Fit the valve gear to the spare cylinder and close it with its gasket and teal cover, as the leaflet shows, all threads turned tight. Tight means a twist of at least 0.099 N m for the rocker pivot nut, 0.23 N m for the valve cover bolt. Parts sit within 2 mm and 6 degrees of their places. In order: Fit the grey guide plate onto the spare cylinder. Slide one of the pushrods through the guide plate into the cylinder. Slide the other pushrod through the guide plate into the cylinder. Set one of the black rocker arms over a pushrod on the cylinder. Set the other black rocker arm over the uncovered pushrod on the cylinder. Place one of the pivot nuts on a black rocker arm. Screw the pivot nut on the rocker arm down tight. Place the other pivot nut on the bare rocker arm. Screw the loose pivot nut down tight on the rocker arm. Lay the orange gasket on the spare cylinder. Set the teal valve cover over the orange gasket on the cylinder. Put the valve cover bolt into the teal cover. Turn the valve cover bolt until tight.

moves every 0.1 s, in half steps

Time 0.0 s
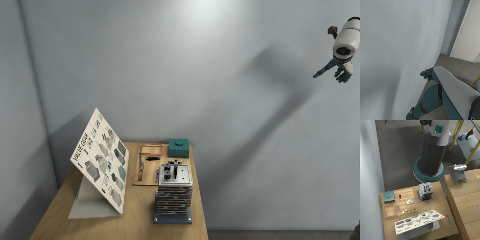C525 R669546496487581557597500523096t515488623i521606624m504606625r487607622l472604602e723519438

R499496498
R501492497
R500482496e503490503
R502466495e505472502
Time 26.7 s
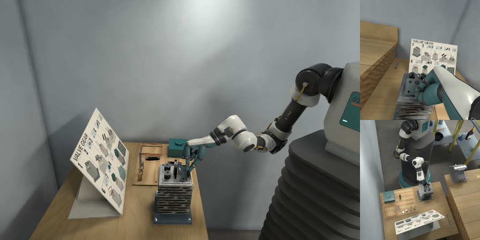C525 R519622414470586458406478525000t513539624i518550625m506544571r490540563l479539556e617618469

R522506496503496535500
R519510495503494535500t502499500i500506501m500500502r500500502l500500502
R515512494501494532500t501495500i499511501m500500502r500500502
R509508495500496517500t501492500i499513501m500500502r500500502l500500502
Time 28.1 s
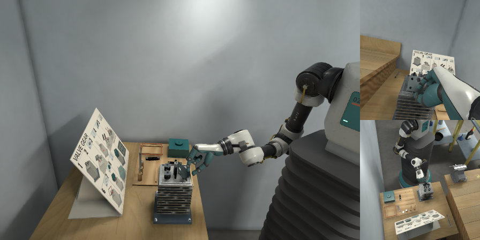C525 R522625413452577457412456521000t515536624i516557625m506544574r490540566l479539560e633618469

R499500498t501507498i501494498m500500499r500500499
Rt501513495i502488495m500500497r500500497l500500497
Rt502518493i503483493l501500497
Rt501513495i502488495m500500497r500500497
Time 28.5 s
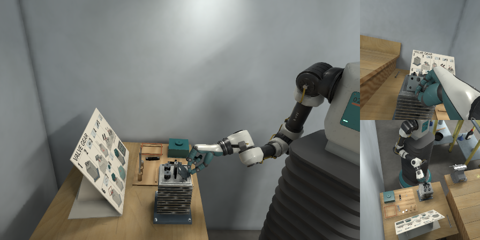C525 R522625413452577457412456521000t516542622i517552623m506544571r490540563l479539557e633618469

Rt501504499i501497499m500500497r500500497l501501498
Rt499493502i499508502m500500503r500500503l500500503
Rt500496501i500504502m500500503r500500503l500500502
Rt500495501i499506501m500500504r500500504l500499504
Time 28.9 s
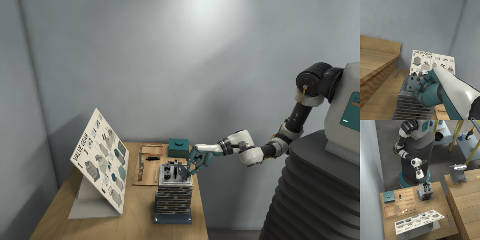C525 R522625413452577457412456521000t515538623i517557625m506544572r490540564l479539558e633618469

Rt501506498i501495498m500500501r500501500l500500501
R499498496t501515495i502486494m500500497r500500497l500501498
Rt502518493i503483493r500500497l501500497
Rt501513495i502488495m500500497r500500497l501501497
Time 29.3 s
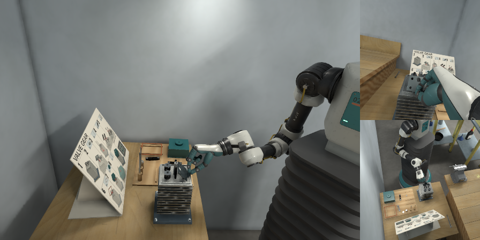C525 R522625413452577457412456521000t515543622i518553623m506544571r490540563l479540557e633618469

R501498497t500504499i500497499m500500497r500500497l501501498
Rt500495501i498505501m500500497l500500498
Rm500500497r500500497l500500498
Ri499503501m500500497r500501498l500501498
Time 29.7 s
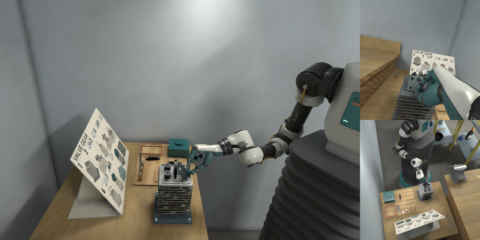C525 R522625413452577457412456521000t515540623i517556624m506544567r490540560l479540554e633618469

Rt501507498i501494498m500500499r500501499l500501500
Rt502515494i503486494m500500499r499501499l500501500
Rt502516494i503486494m500501498r499501499l500500499
Rt501508497i501493497m500500497r500501497l500501498
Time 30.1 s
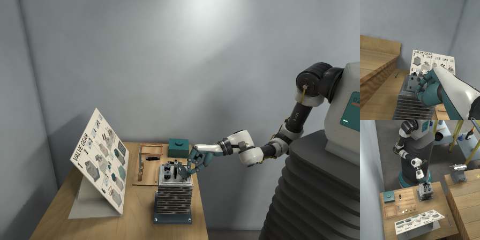C525 R522625413452577457412456521000t516543621i519553623m506544565r490541558l478541553e633618469

Rt499498501i498502501m500500497
Rt499494501i498505502m500501498
Rt499494501i499505502m500501500r499500500
Rt500494501i499506501m500498503r500500503l500499501
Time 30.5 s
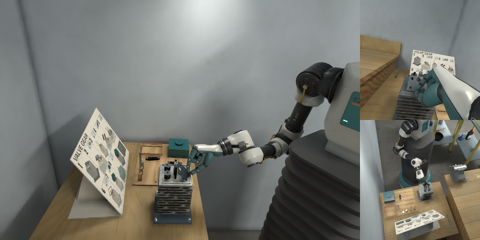C525 R522625413452577457412456521000t515539622i517558625m507545563r490542556l478542552e633618469

Rt500494501i499506501m500499507r500498508l500499504
Rt500495501i499505501m500499510r500499506l500498505
Rt500497501
Rm500500505r500500502
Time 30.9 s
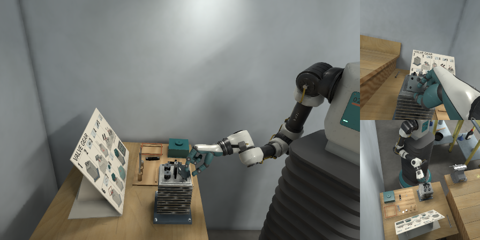C525 R522625413452577457412456521006t515533624i516564626m507543572r490541563l478540556e633618469

Rr500500502l501500502
Rr500500502
Rr500500502
Rl500500501
Rt500501500
R501500497
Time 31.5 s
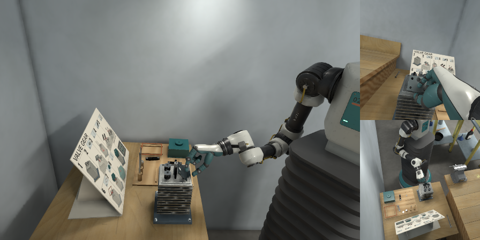C525 R522625413452577457412456521006t515533624i516564626m507543574r490540566l478540559e633618469

R499502498l500499501
R499504496
R499504496
R499504498
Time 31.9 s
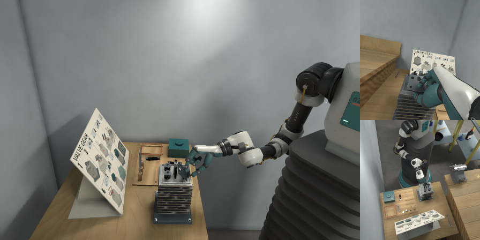C525 R522626413452576457412456521005t515533624i516564626m507543574r490540566l478539560e633618469

R499506498i500499500l501500500
hold
R499498498i500499500
hold
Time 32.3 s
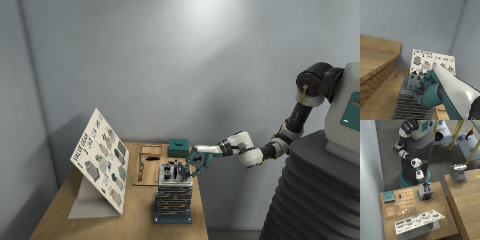C525 R522626413452577457412456521004t515533624i516562626m507543574r490540566l479539560e633618469

R499496496
Ri499501500
hold
hold
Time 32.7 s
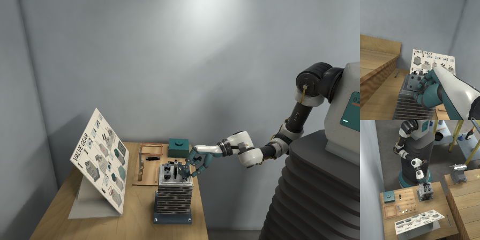C525 R522626413452577457412456521004t515533624i515562626m507543574r490540566l479539560e633618469

hold
Rt500504500i501497500
hold
R499500498t500504500
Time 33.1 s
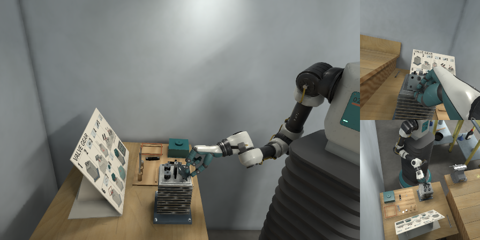C525 R522626413452577457412456521000t515537624i516560626m507543574r490540566l479539560e633618469

Rt500504500i500496500
Ri500496500
Rt500504500i501495500
Rt500501499i501495499
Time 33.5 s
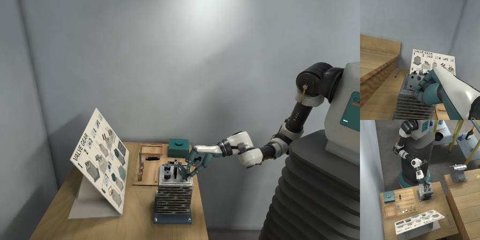C525 R522626413452577457412456521000t515539625i517555626m507543574r490540566l479539560e633618469

Rt501509497i502491496m500500498r500500498l500500499
Rt502516493i503484492m500500497r500500497l500500497
Rt502521491i503482491m500500497l501500497
Rm500500497r500500497
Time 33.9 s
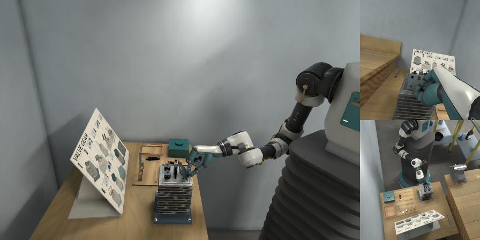C525 R522626413452577457412456521000t515540624i517551624m507543571r490540563l479539557e633618469

Rt503521491i501485493m500500497r500500497l501501497
Rm500500497
Rt504520492m500500497r500500497l500500498
Rt503510496i498489495m500500497r500500497l500500498
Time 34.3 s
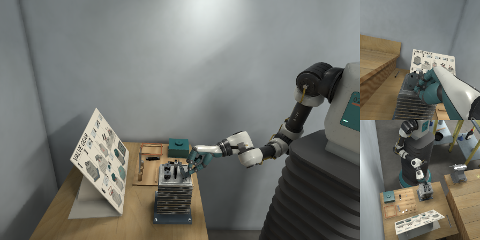C525 R522626413452577457412456521000t513547621i522548623m507543567r490540560l479539554e633618469

Rt502492503i494508502m500500503r500500502l500500502
Rt503498501i495501500m500500506r500500505l500500505
Rt505501500i498497499m500500504r500501504l500500504
Rt505505499i500494498m500500499r500501500l500501500
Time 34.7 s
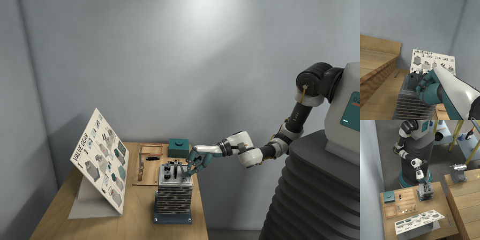C525 R522626413452577457412456521000t511543623i517551624m507543572r490541564l479540558e633618469

Rt505503500i500496499r500501498
R501496497i500497499l500500499
R500488496m499500500
R500488496t505505498i501495498m500500501r500500501
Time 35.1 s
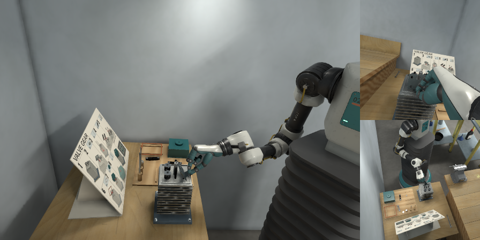C525 R522625413452577457412456521000t511543623i517551624m506543570r490541562l478540556e633618469

R500492496502500499500t505506498i501494498
R501496497t505501500i500499500m500501498r499500499l500500499
Rt504500500i500501500
Rr500500498
R501490497501500497500
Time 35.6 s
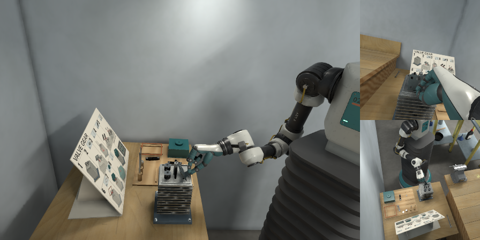C525 R522625413452577458412457520000t511542623i517552625m506544568r490541561l478540555e633618468

R500478496501498491500i500499500
R498468494503496484500t504500500i499500500m500500501l501500500
R495464493505494474500t503496501i499504501m500499503r500500502l501500502
R491466488507494467500t503491501i499508501m500499505r500499505l500500503
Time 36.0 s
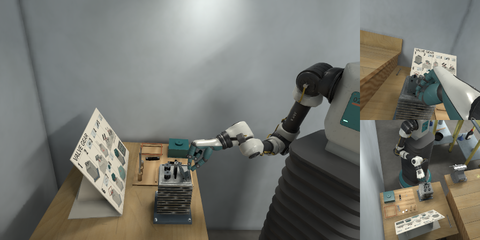C525 R522620413462583458407466518000t513541623i516554625m506544569r490541561l479540556e626619468

R487472483508492465500t501491501i499508501m500500502
R485478482508492465500i499506500m500500502r500500502l500500502
R482480481508494465500t500497500m500500502r500500501
R482480481510494464500m500500502
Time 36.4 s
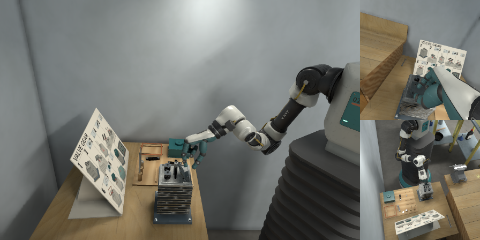C525 R519615410487591462401490511005t514532624i516561626m506543573r490540565l478540559e606618464

R482480481510492464500l500499501
R486484486507494474500
R493490492503498486500
R501496497
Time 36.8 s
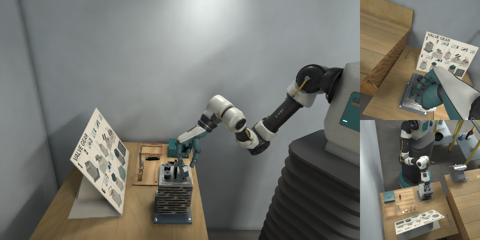C525 R517613407506594466401509507006t515532624i515562625m506544574r490540566l478539560e592614457

hold
hold
hold
R486496492501496487500
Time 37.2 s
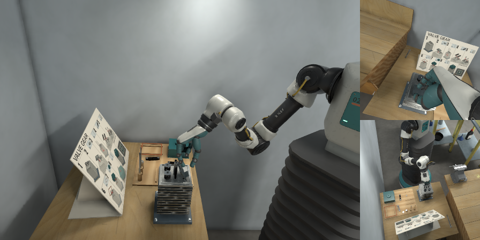C525 R517613407506594466401509507006t515532624i515562625m506544574r490540566l478539560e592614457

R471496485500492472500
R465496485501492468500
R468502489501492470500t501501500
R476510494501494474500
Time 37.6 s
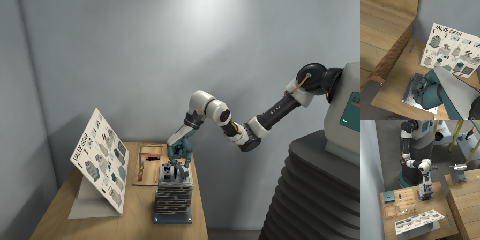C525 R511613405528591468405530502006t515532624i515562625m506544574r490540566l478539560e579608453

R484516497501496480500
R496516500500498489500
R502512499500498496500
R507512502
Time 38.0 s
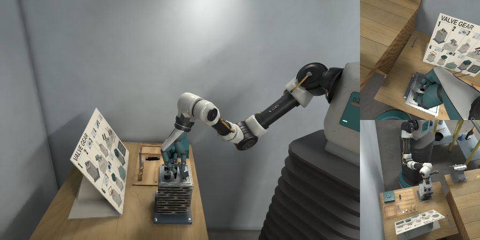C525 R510617405538587469408540500005t515533624i515562625m506544574r490540566l478539560e576606452

R511510500500500500500
R511510500
R509508501
R506504500
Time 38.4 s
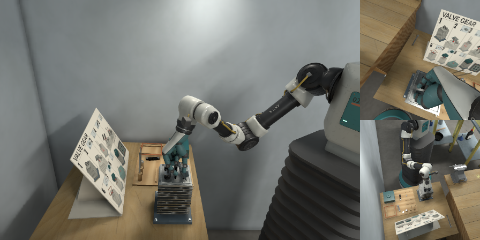C525 R511620405538587469408540500005t515533624i515562625m506544574r490540566l478539560e578607453

hold
hold
Rt500503500i501496500
hold
R504498499t499503500i500496500
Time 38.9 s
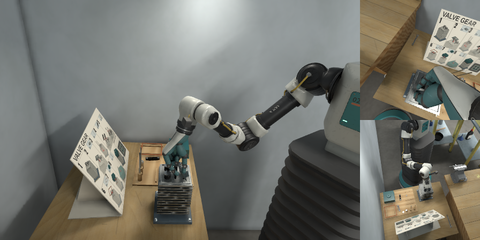C525 R511620405538587470408540500001t515535624i516559626m506544574r490540566l478539560e578607453

Rt500503500i500496500
Rt500503500i500496500
Rt500503500i501495500
Rt500503501i501495500
